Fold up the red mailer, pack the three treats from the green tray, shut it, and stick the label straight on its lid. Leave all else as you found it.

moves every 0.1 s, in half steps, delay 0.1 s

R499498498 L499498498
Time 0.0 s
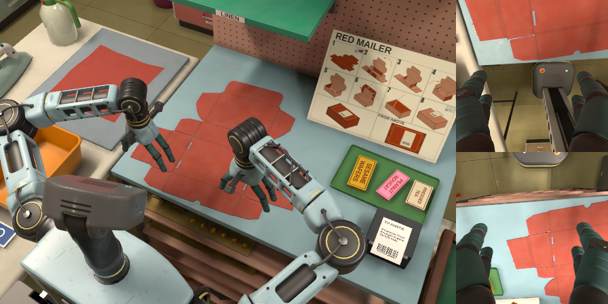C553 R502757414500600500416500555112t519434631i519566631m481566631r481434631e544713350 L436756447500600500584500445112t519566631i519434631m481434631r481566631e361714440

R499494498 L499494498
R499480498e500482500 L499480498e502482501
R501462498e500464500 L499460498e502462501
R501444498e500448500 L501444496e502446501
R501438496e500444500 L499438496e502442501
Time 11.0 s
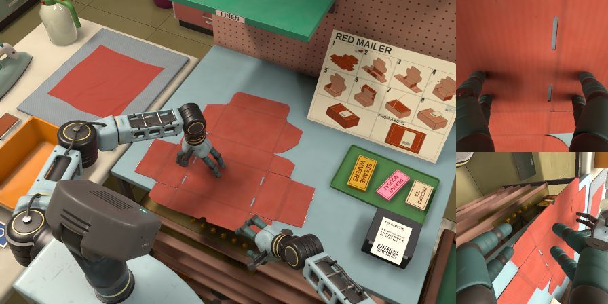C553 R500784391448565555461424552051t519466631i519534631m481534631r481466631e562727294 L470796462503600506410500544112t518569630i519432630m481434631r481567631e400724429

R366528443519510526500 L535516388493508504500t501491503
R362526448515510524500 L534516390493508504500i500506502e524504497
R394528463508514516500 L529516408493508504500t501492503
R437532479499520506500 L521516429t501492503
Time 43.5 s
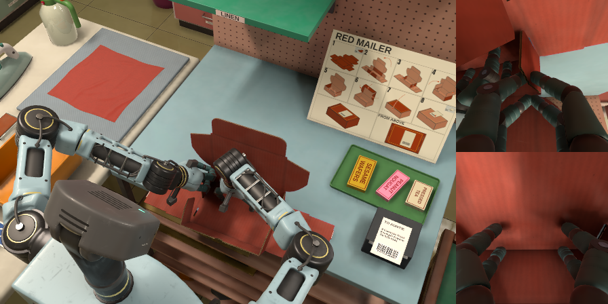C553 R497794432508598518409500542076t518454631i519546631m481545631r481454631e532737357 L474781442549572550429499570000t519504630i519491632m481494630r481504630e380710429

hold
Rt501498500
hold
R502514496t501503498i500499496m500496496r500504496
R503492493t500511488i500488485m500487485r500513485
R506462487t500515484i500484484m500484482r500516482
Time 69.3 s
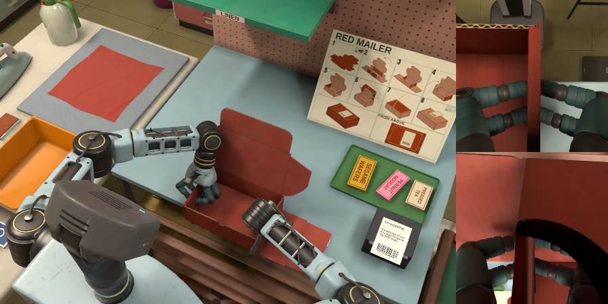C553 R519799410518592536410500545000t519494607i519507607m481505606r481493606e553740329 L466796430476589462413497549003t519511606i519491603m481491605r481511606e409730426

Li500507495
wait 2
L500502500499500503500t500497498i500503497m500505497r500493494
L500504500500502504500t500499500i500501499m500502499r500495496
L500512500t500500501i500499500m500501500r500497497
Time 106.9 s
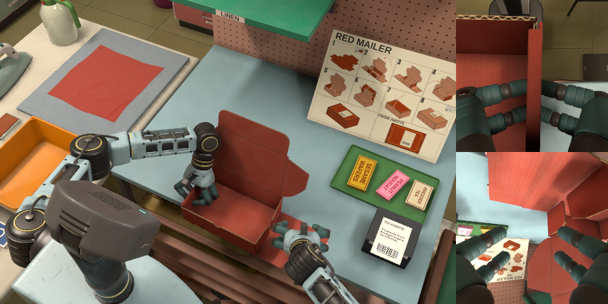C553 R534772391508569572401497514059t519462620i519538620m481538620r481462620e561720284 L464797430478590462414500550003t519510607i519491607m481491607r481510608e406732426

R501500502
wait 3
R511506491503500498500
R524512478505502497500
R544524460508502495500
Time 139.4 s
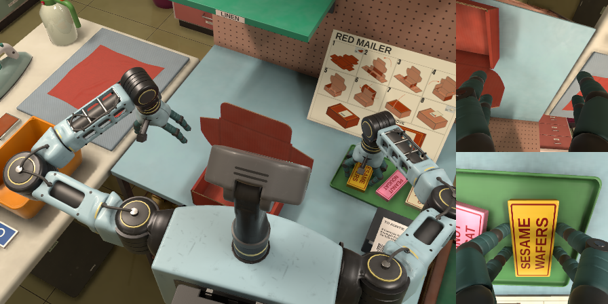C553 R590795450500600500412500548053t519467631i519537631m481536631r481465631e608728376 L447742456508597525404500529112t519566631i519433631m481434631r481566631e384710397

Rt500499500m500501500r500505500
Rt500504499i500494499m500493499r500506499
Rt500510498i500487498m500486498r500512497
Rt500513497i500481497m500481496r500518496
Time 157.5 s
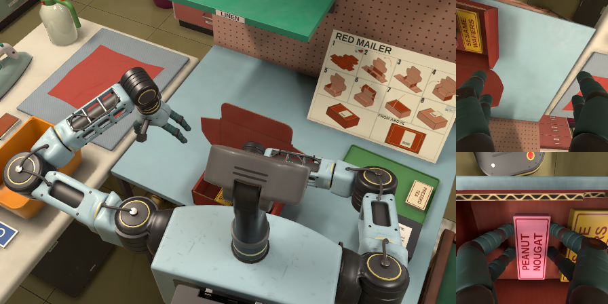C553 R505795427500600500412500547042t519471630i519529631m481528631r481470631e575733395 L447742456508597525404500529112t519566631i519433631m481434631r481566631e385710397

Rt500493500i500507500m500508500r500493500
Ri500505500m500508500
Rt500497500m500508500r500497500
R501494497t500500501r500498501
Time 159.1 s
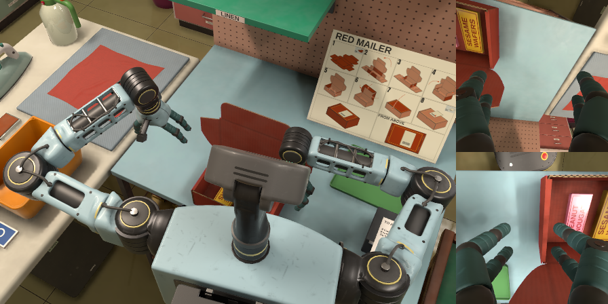C553 R535771415499600501412499547054t519465631i519535631m481535631r481464631e606723380 L447742456508597525404500529112t519566631i519433631m481434631r481566631e384710397

R635504478
R633506513497502499500
R632508541
R635508549499504498500
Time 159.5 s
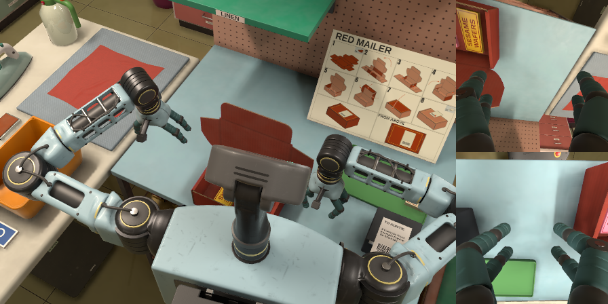C553 R556772413499600500412499548054t519465631i519535631m481535631r481464631e618721365 L447742455508597525404500529112t519566631i519433631m481434631r481566631e384710397

R639506536
R643504518501504497500
R646504502501506497500
R645504494
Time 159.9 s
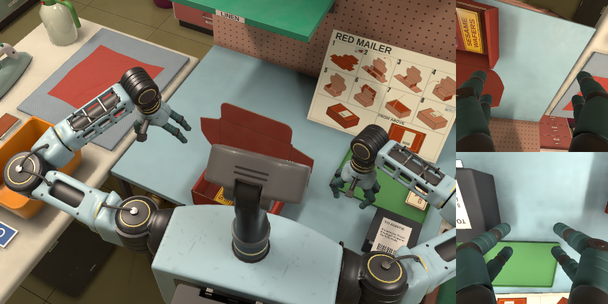C553 R579773419499600500413499549054t519465631i519535631m481535631r481464631e623720354 L447742456508597525404500529112t519566631i519433631m481434631r481566631e384710397

R645504489499506498500
R645504488
R645504494499504498500
R640508504501504497500
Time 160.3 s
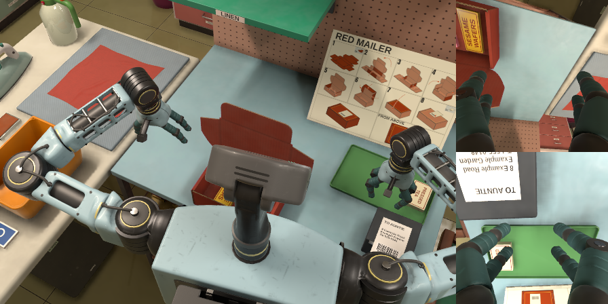C553 R602774418499600500414500552054t519465631i519535631m481535631r481464631e626719344 L447742456508597525404500529112t519566631i519433631m481434631r481566631e384710397

R624520531501504497500e498500511
R603534554e490504548
R575550564
R549556559
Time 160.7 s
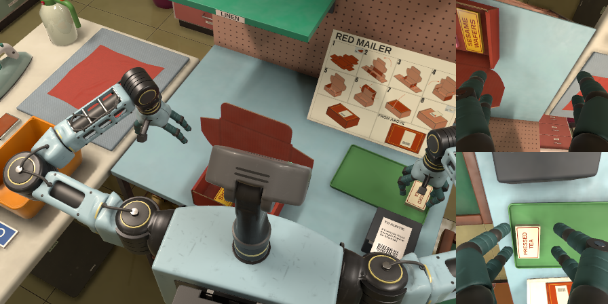C553 R622777423499600500415499553054t519465631i519535631m481535631r481464631e625719348 L447742455507597525404500529112t519566631i519433631m481434631r481566631e385710397

R525544538
R509526518
hold
hold
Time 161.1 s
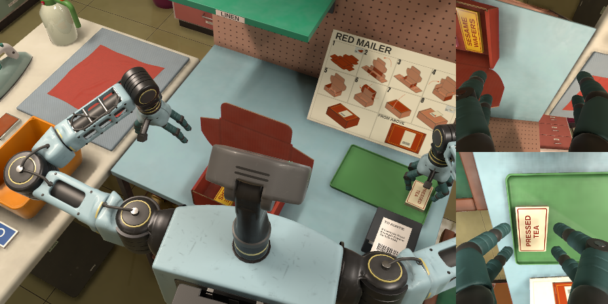C553 R627784429500600499415500553054t519465631i519535631m481535631r481464631e623721353 L447742456507597525404500529112t519566631i519433631m481434631r481566631e384710397

hold
hold
hold
hold
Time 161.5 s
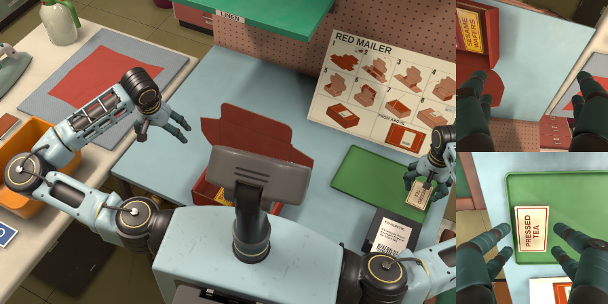C553 R627784429500600500415500553054t519465631i519535631m481535631r481464631e623721353 L447742456507597525404500529112t519566631i519433631m481434631r481566631e384710397

R497498499
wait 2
R500508500t500493500i500507501m500507500r500493500
R501518502501502502500
R501530502i500506500
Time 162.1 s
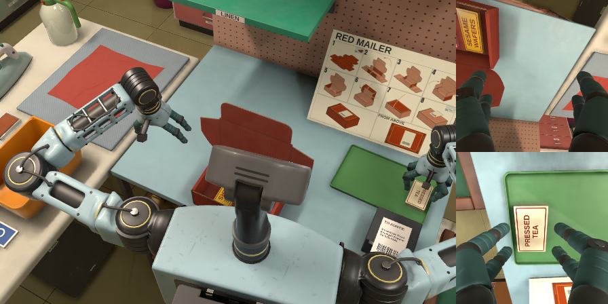C553 R627785430500600500416500554063t519460631i519540631m481540631r481460631e623722353 L447742456508597525404500529112t519566631i519433631m481434631r481566631e384710397

R500536500
R499536498500500500500
R499532498
R497522499
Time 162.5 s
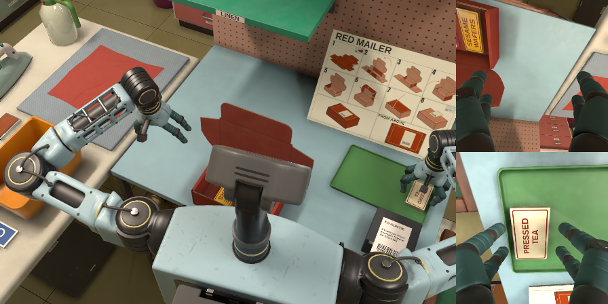C553 R627791430499600500416500554068t519458631i519542631m481542631r481458631e623724354 L447742456508597525404500529112t519566631i519433631m481434631r481566631e384710397

R494514500
R489506504
R486502507
R482502509
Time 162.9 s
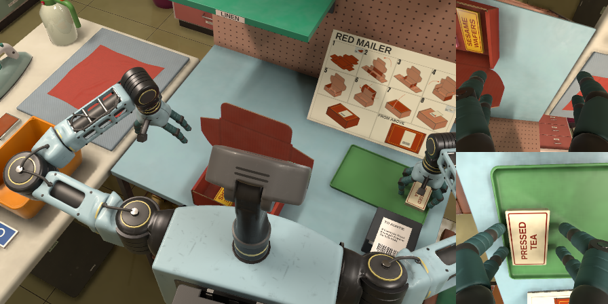C553 R625793431500600500416500554068t519458631i519542631m481542631r481458631e622725355 L447742456507597525404500529112t519566631i519433631m481434631r481566631e384710397

R482504509
R484508508
R488510507
R492508503
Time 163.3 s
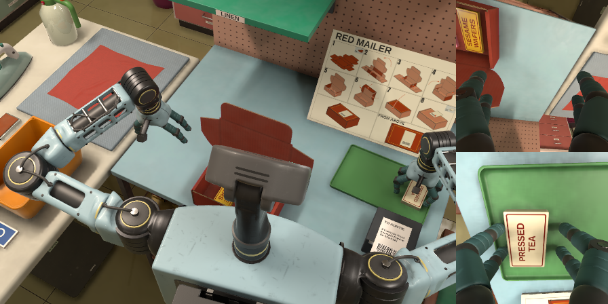C553 R623794432500600500416500554068t519458631i519542631m481542631r481457631e621725357 L447742456508597525404500529112t519566631i519433631m481434631r481566631e384710397

R496506499
R497502499
hold
hold
hold
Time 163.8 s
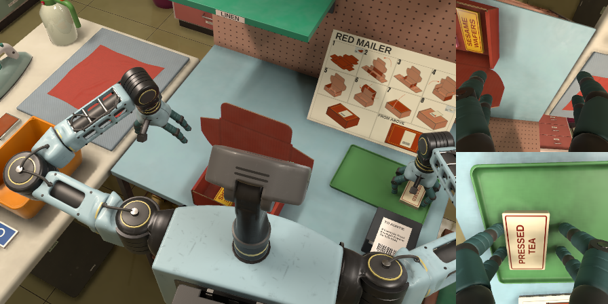C553 R622795433500600500416500554068t519458631i519542631m481542631r481457631e621726357 L447742456508597525404500529112t519566631i519433631m481434631r481566631e384710397

R503500497t500505500i500495500m500495500r500505500
R506500493
Ri500495500
Rt500505500i500495500m500495500r500505500
Rt500505500i500495500m500495500r500505500
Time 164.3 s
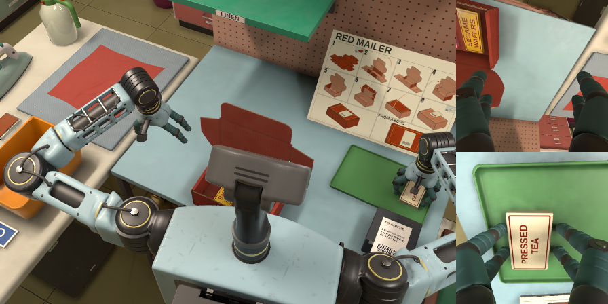C553 R623795432500600500416500554059t519462631i519538631m481538631r481461631e621726357 L447742456508597525404500529112t519566631i519433631m481434631r481566631e384710397

R499498498t500505500i500495500m500495500r500505500
R499484498t500505500i500495500m500495500r500505500
R499466498t500500499i500500501m500495500r500501500
R498448494t500502499i500496499m500496499r500504499
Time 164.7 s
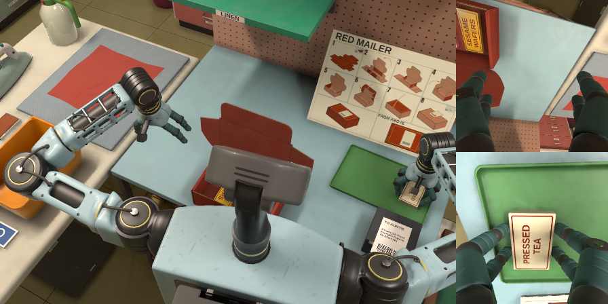C553 R623794432500600500416500554052t519466631i519535631m481534631r481465631e621725356 L447742456507597525404500529112t519566631i519433631m481434631r481566631e384710397

R494436489t500507499i500488498m500490498r500511498
R492436484t500512498i500482496m500484496r500518496
R491444482m500483497r500518497
R493462486t500511498i500483497
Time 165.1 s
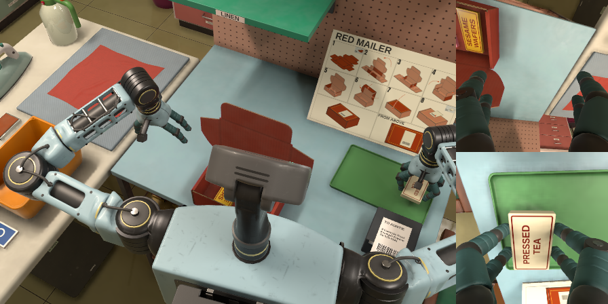C553 R622785431500600500416500554050t519467631i519533631m481532631r481466631e623722353 L447742456508597525404500529112t519566631i519433631m481434631r481566631e384710397

hold
Rm500483496
hold
hold
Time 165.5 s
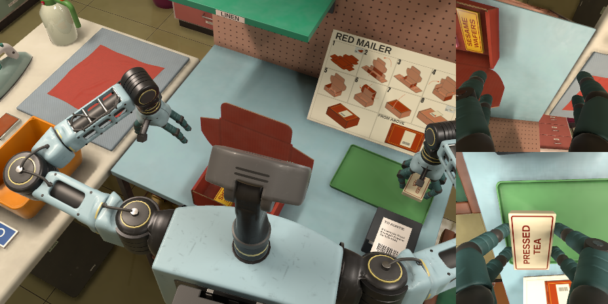C553 R621781429500600500416500554050t519467631i519533631m481532631r481466631e623721353 L447742456507597525404500529112t519566631i519433631m481434631r481566631e384710397

R492476484
R481458466500498500500
R456450444500496500500
R428456432500494500500
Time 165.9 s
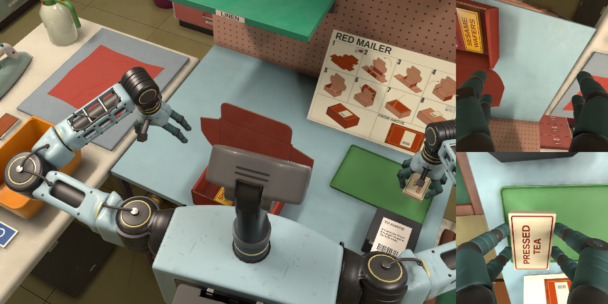C553 R619777426500600500415500553050t519467631i519533631m481532631r481466631e625720349 L447742456508597525404500529112t519566631i519433631m481434631r481566631e384710397

R398472443e508488469
R378484464498496501500e501494497
R365494486498496501500e494496530
R358498497e488502549
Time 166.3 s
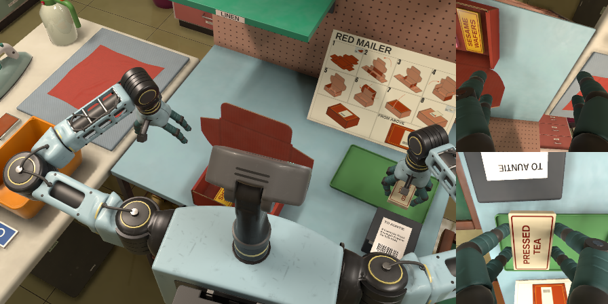C553 R601773419500600500414500551050t519467631i519533631m481532631r481466631e626718346 L447742455507597525404500529112t519566631i519433631m481434631r481566631e385710397

R356498502499496503500e482508562
R355498500
R357498493499496503500
R358496484
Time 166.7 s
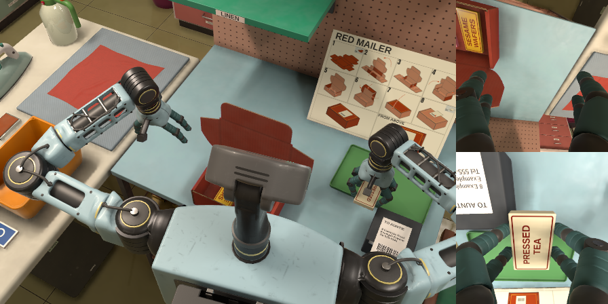C553 R578773419500600500413500550050t519467631i519533631m481532631r481466631e622720356 L447742456507597525404500529112t519566631i519433631m481434631r481566631e385710397

R364494467501496502500
R370494452
R373494451
R371494462501498502500e447504577
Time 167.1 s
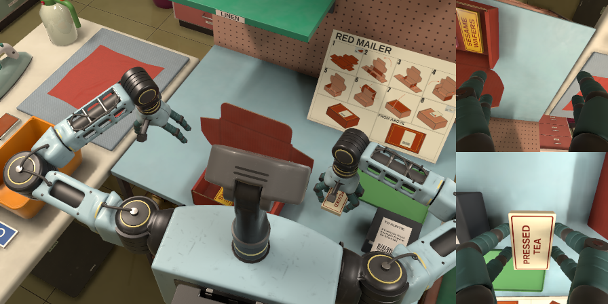C553 R557772413500600500412500548049t519467631i519533631m481532631r481466631e617722366 L447742456507597525404500529112t519566631i519433631m481434631r481566631e384710397

R371496492
R370496522
R372498545
R371500556
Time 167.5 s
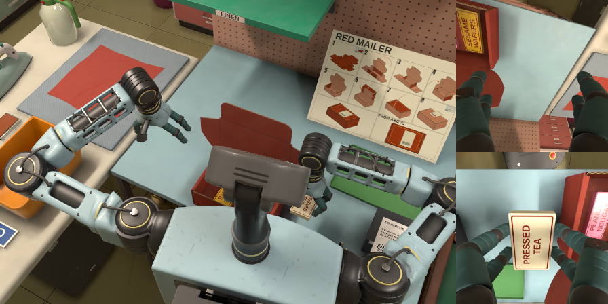C553 R536772415500600500412500548049t519467631i519533631m481532631r481466631e604722382 L447742456507597525404500529112t519566631i519433631m481434631r481566631e385710397

R373502561
R376506562
R376510562
R380520561
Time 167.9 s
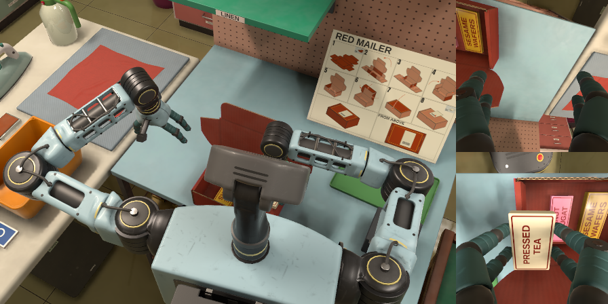C553 R515773425500600499412501548049t519467631i519533631m481532631r481466631e585723394 L447742456507597525404500529112t519566631i519433631m481434631r481566631e385710397

R395544556
R416568544e404520518
R446576528
R473570514
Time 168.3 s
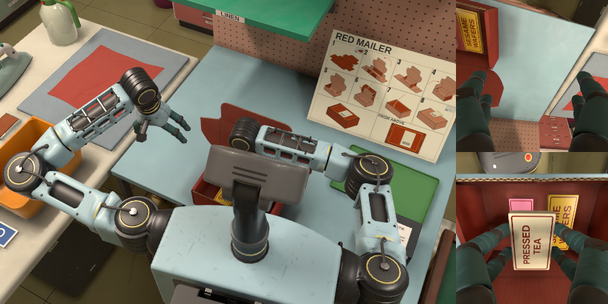C553 R499782433500600499412501548049t519467631i519533631m481532631r481466631e568726398 L447742456508597525404500529112t519566631i519433631m481434631r481566631e385710397

R494560507
R501552502
R502536499
hold
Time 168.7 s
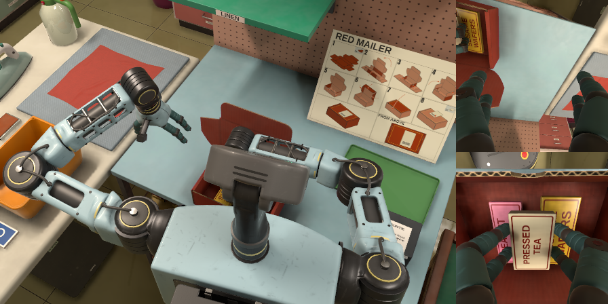C553 R498791434500600500412500548049t519467631i519533631m481532631r481466631e566730397 L447742456508597525404500529112t519566631i519433631m481434631r481566631e385710397

R501506497
hold
hold
hold
hold
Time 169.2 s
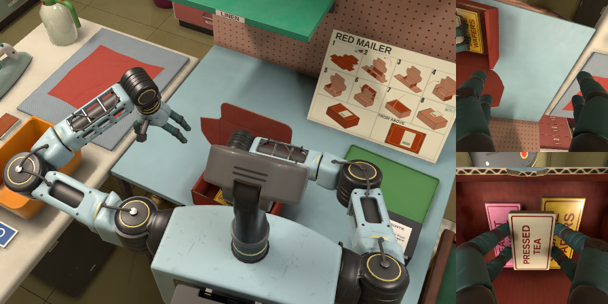C553 R498792434500600500412500548049t519467631i519533631m481532631r481466631e566730397 L447742456508597525404500529112t519566631i519433631m481434631r481566631e385710397

hold
R503498497
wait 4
Rt500505500i500491499m500491499r500509499
Rt500499500i500499500m500501500r500501500
Rt500498500i500502500m500502500r500498500
Rt500496500i500504500m500504500r500496500
Rt500494500i500507500m500507500r500493500
